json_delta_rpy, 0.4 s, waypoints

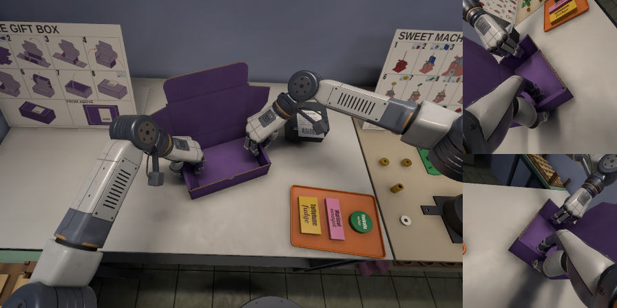R 621 -83 51, 1 1 -100, -11 99 1, 3, tips 17 37 124, 25 55 125, 9 54 124, -10 43 56, -22 42 51. L 615 130 41, 0 14 -99, -4 99 14, 21, tips 15 -27 124, 23 -62 125, 6 -63 125, -10 -41 62, -22 -40 56. Camera 314 118 631, 47 -18 -87, -31 -95 3

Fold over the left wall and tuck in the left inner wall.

{"right": {"position": {"x": -1.2, "y": -2.2, "z": -13.0}, "rotation": {"roll": -0.5, "pitch": 0.5, "yaw": 0.1}, "grip": 0.00, "thumb": {"thumb_x": 2.9, "thumb_y": 35.2, "thumb_z": -17.6}, "index": {"index_x": -4.8, "index_y": -17.3, "index_z": -7.8}, "middle": {"middle_x": -3.6, "middle_y": -14.1, "middle_z": -7.6}, "ring": {"ring_x": -0.3, "ring_y": -0.6, "ring_z": -0.2}, "little": {"little_x": 0.3, "little_y": 0.0, "little_z": -0.1}}, "left": {"position": {"x": 1.1, "y": 4.9, "z": 0.1}, "rotation": {"roll": -5.9, "pitch": 0.0, "yaw": 0.0}, "grip": 0.04, "thumb": {"thumb_x": 1.1, "thumb_y": -11.1, "thumb_z": -3.2}, "index": {"index_x": -1.1, "index_y": 7.0, "index_z": -2.0}, "middle": {"middle_x": 0.1, "middle_y": 6.8, "middle_z": -2.8}, "ring": {"ring_x": 0.0, "ring_y": -0.1, "ring_z": -1.3}, "little": {"little_x": 0.2, "little_y": 0.0, "little_z": -0.2}}}
